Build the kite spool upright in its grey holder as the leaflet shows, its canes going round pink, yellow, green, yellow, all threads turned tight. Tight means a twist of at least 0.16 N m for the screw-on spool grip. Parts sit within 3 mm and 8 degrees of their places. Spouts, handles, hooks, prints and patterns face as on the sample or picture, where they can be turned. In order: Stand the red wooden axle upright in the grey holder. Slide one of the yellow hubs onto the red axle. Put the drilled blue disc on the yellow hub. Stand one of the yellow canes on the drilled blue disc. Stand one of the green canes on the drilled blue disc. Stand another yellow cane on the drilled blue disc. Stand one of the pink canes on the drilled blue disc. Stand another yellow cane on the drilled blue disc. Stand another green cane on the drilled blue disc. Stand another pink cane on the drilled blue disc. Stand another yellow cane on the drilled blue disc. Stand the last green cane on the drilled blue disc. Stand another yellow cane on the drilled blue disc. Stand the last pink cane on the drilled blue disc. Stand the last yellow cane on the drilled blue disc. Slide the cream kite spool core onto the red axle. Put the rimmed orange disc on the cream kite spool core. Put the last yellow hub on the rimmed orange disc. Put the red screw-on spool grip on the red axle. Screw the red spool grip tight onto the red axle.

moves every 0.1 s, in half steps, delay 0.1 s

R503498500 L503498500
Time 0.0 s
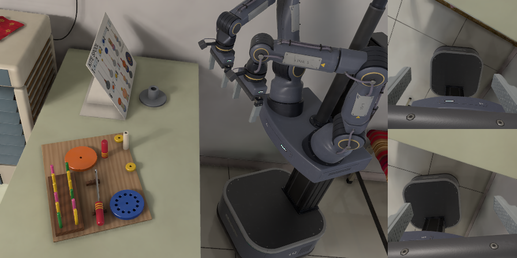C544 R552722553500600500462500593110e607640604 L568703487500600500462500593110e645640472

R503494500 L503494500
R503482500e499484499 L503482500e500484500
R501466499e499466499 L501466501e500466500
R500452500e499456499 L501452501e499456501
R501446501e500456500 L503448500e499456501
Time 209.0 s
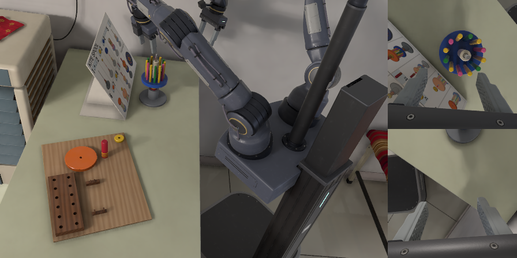C544 R540714604480597483436501577066e621633589 L482714578518597516566501425066e508645500

hold
hold
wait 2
R503500497
R501500496
R501500496501500501500
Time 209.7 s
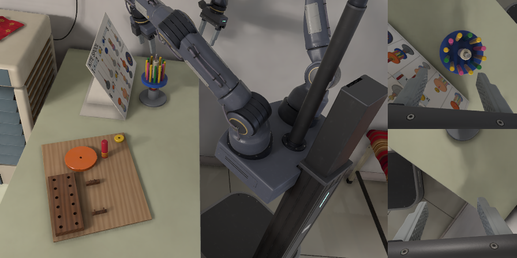C544 R540714604481597484436500577066e621632588 L482714578519597516565501424066e507646499

hold
hold
hold
B500500503
B500501510
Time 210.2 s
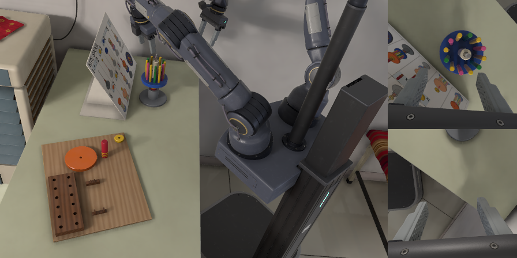C544 R540714604480597484436499577066e621632588 L482714578519597516565501424066e507646499

R501498499 B499501522
B499502534
B498502546
B498503556
B498503564
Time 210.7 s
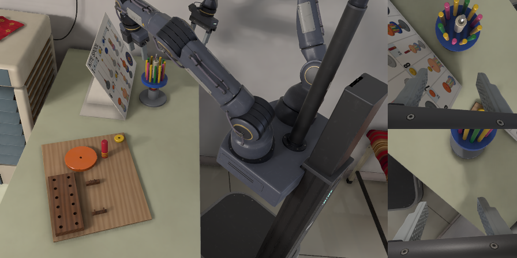C544 R527714593482597482427499569066e612632587 L473714561517597518573501432066e507646488

B498504571
B498504575
B497504581
B497504581
B497505582
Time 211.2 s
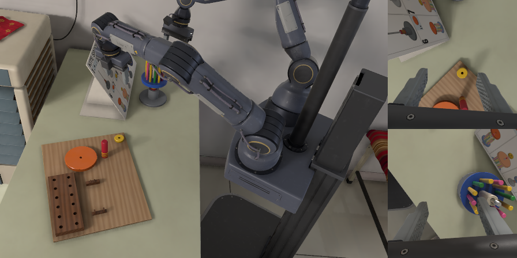C544 R501714560488597478410500544066e583632578 L458714513510597522590501456066e513646451

B498504580
B498504575
B498504571
B498504563
B498503554
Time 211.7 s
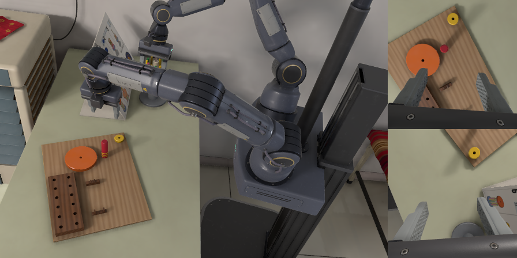C544 R488714528494597476402500522066e565632566 L458714472505597524598501479066e524646427

B498502543
B499501531
B499501520
hold
hold
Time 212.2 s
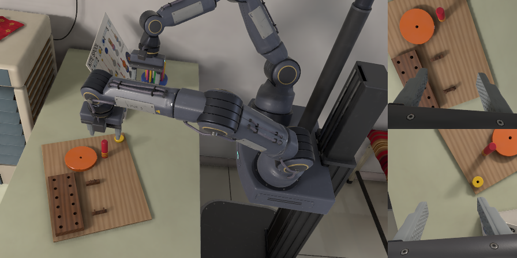C544 R485714510497597475400499509066e554632556 L461714451502597525600501491066e534646413

hold
hold
hold
R477512489497506500480
R449528478494514503500 L500502503500500500532
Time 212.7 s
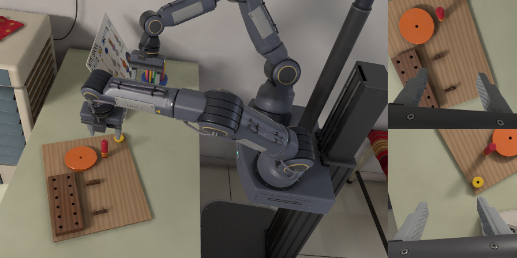C544 R484714510497597475400499510066e554632556 L461714452502597525600501491066e535646413

R425546468492520503500 L487524510503496500500
R416554466492524503500 L472548520506490500500
R413564466492524503500 L458572529508484500500
R418568467490522504500 L451584536510482501500
R426574470490520504500 L450590537510482501500
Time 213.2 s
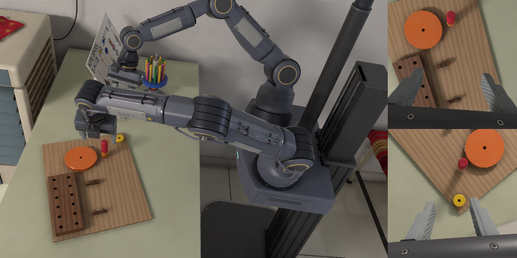C544 R464728502491595469404499528046e540645549 L454725456500596529600500499086e529652415

R428582471492520503500 L447592540511482503500
R433584474493518504500 L445592539511482503500
R437586475493518504500 L447590537510482501500
R446588478494516503500 L454590533510484501500
R457586484494512503500 L462586527507486501500
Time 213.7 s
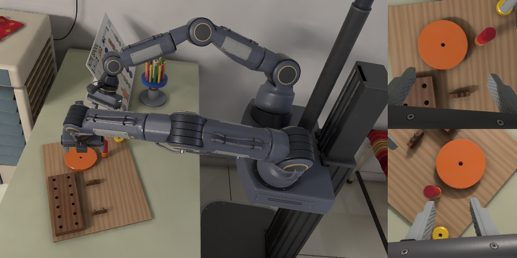C544 R446750495483592465410500544046e528667540 L440749466494593538599500515098e518673423

R476574490497508503500 L478576514504492501500
R490560499 L493560507
R501534501 L501534501
hold
hold
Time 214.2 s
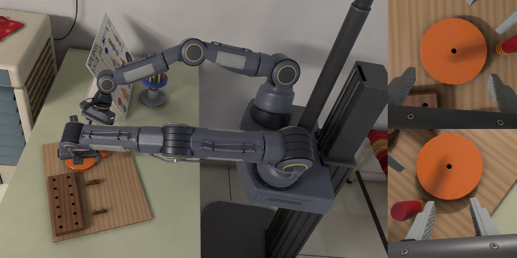C544 R441765493481591464412500548046e524684535 L436765469492591540598500520098e515690430

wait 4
L504496501
hold
hold
hold
R503514500 L506516500500498500500
R504530501 L506532500
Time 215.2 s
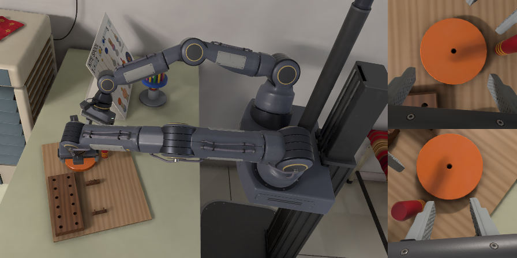C544 R441765493480591464412500548046e524684535 L436765469492591540598500520098e515689430

R504540501499498499500 L506542500
R501534501 L503536500
R503528497 L504528504
R501518493 L504516510
R500508492 L504506516
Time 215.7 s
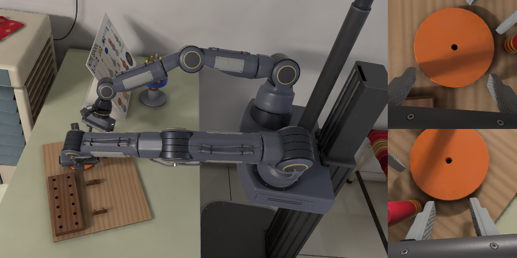C544 R441774493482591464412501547046e523692534 L436774469492591540598500520098e514696431

R500504489 L504502516
L506500511
hold
L509498511503502500500
hold
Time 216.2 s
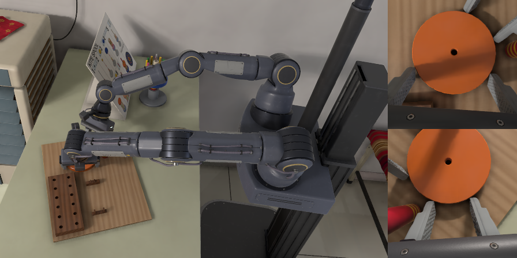C544 R441775492482592464412501547046e523695532 L436775471491592539598501522099e514696432

hold
R501474493 L509476508
R501450493 L509452508
R501432493 L509436508
R503430494 L510432510
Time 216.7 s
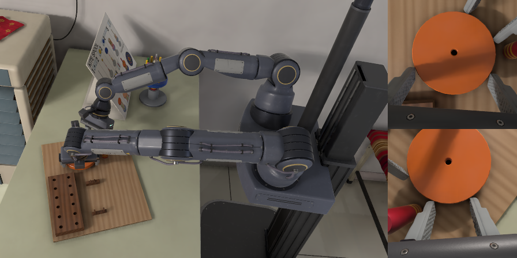C544 R440771492482592464412501547046e523691533 L435771471490591539598501522099e514692431

R503430494 L510432510
R504428496 L511430511
R513428498 L520432514
R523426505 L531428519
R537426511 L544430526
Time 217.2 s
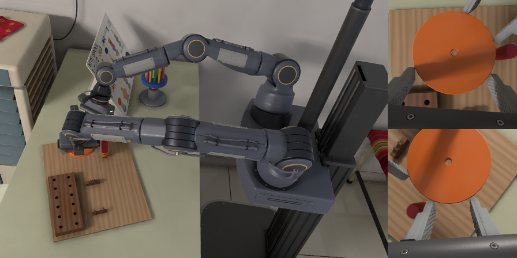C544 R441754492482592465412501547046e525678535 L436754471490591539598501522099e516680428

R548426516 L556428532
R557428519 L564430535
R561430520 L568430536501502499500
R561430520 L570432535e532436484
R562430522 L570432537
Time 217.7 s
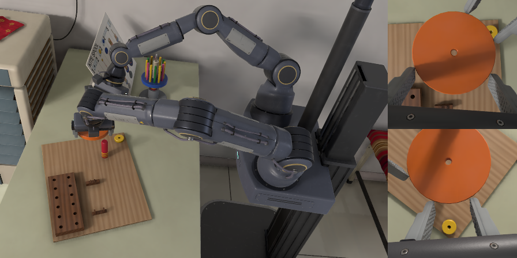C544 R453737497481592464412500547046e533655545 L448737476490591539597501522099e524659423

R562430522 L570432537
R564430523499498501500 L571432539
R562432522 L571432536503502497500
R562432522 L571432536
R562430522 L571432536
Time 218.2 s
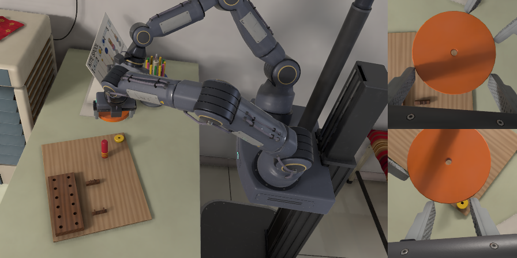C544 R469720504481592465411500546046e548637554 L464720483490591539597501523099e534643420

R562430522 L571434536
R562438522 L571440536
R567444523 L573446537
R570456526 L578456540
R572470526 L580470539501502499500
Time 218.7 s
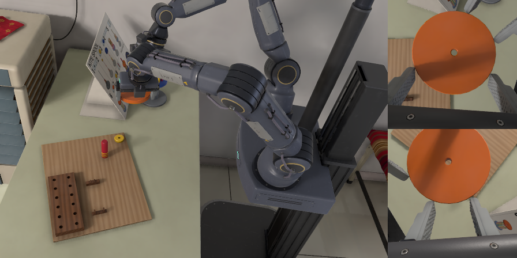C544 R486704512481592464411500546046e565625561 L481704490490591539597501523099e546631420

R571484525497498500500 L580484539
R570494523 L578494537
R568502525 L577502539
R568504525 L575504537
R561504520 L568506533
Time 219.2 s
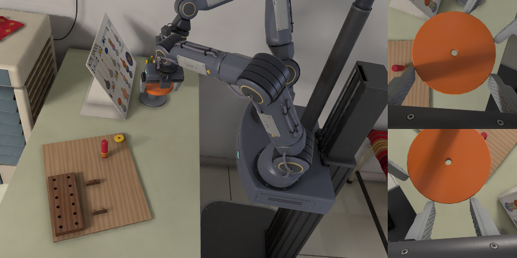C544 R505702521482592464411501546046e586618567 L501701499490591539597501524099e557623421

R550504515 L558504529
R530502507 L538502518
L520500511
R501498493
hold
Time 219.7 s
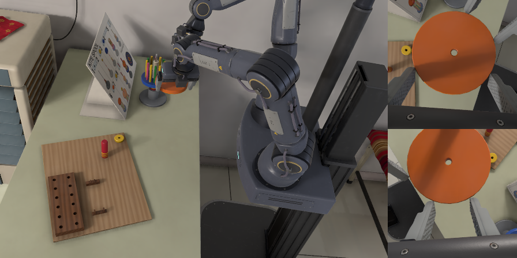C544 R514702524482591464411501545046e593617568 L509702503490591539597501524099e560622421

B500499500
B502492495
B504478486
L507498513 B507463476
L509498520500502500500 B509451468
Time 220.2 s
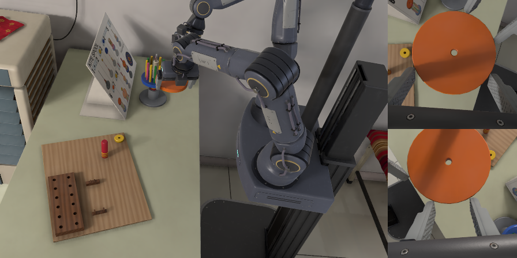C544 R514702528482592465412500547046e594617572 L509702507491591540597500522099e558622426

B510444463
B510441462
L510498507 B509446466
B508454471
B506467478
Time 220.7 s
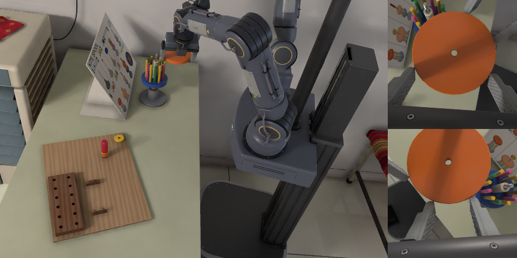C544 R519703571478592467418501558046e603617602 L511702551495592540599501511099e550621462

B504482487
hold
hold
hold
hold
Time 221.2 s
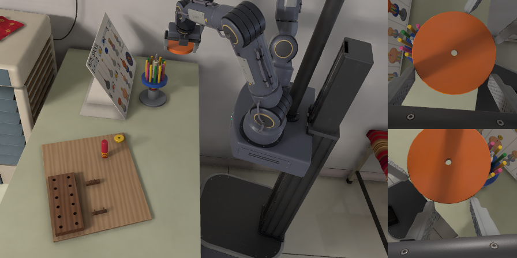C544 R521702583476592468421501561046e607617612 L513702563497592540600501506099e548621474

hold
hold
hold
R496500493 L506500506
R482508499 L493508510
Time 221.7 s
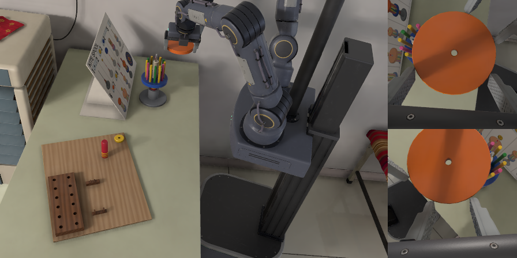C544 R521703584476592468421501561046e607617612 L513702564497592540600501506099e548622474

R465518505 L476518516
R453526508 L462526519
R449528506 L459528519
R449528506 L461528520
R451526508 L461528520
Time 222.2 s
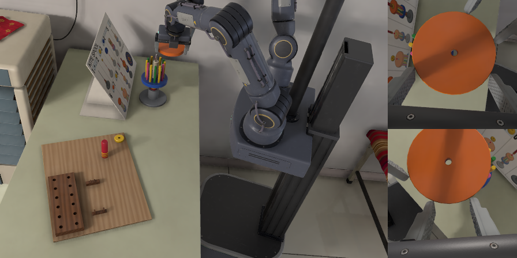C544 R512708587476592468421501561046e597620614 L504708567497592540600500506099e541625478

R448526508 L459528522
R451526508 L462528519
R460528503 L472526517
R475524500 L485524513
R487520496 L497520509
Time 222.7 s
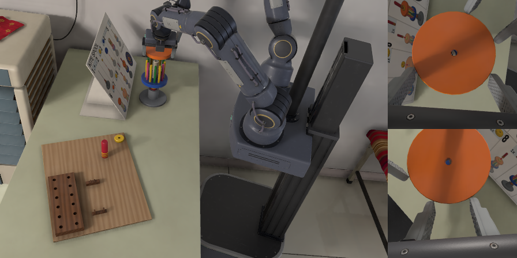C544 R500717590476592468421501561046e584626617 L492716570497592540600500506099e532633484

R493516493 L504518507
R497514492 L509516506
R498514493 L509514506
L509510506
hold
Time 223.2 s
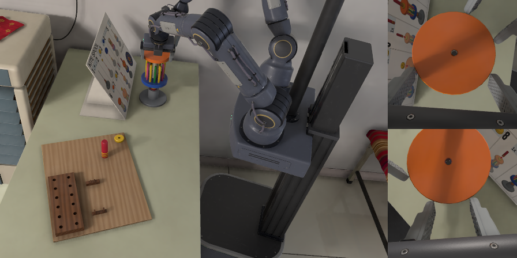C544 R500721590476592468421501561046e582627617 L491720570497592540600501506099e530634485

L510498504
R500496492
R500500492 L510500504
R500516492 L509516506
R500532492 L510532507
R498534493 L509534506
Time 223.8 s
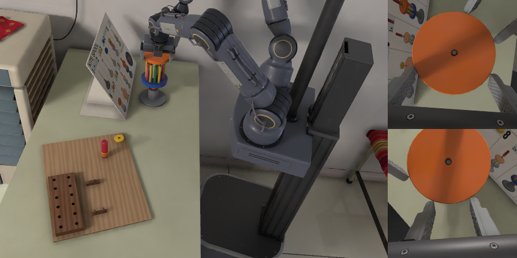C544 R500722590476592468421501561046e581628617 L492722570497592540600501506099e530635486

R498524493 L509526506
R500512492
L510504504
hold
hold
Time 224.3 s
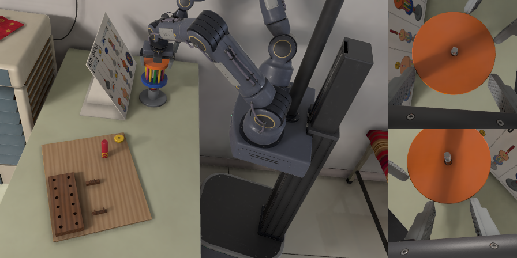C544 R500728590476592468421501561046e578630618 L492728570497592540600501506100e528637487

R503498500497498503505 L507498498501504499504
R506494508 L506494489501502499490
R514474517499500501500 L504478470500500500490
R520448522 L505468452497494500460
R517420517 L509488431491484494460
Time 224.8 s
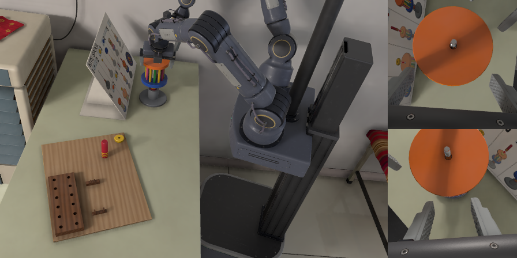C544 R502725593475591467420501561051e581629620 L492725567497592540600501506104e529635484

R513410510503498500494 L509520414486472492460
R520430497514494500500 L505542409483466492464
R532458490527490501500 L499550409483464492500
R542484485534486502500 L483556408483464492500
R544498487535484504500 L468562410483466492500
